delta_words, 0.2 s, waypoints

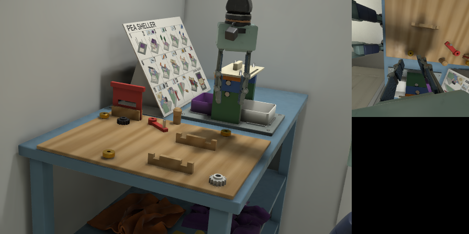R 159 279 1077, 0 100 0, -100 0 3, 44. Base. Camera 1262, 2 31 95, 100 -6 0

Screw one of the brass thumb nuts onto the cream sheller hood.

R down 54 near 1 tipaway 0 B500501500
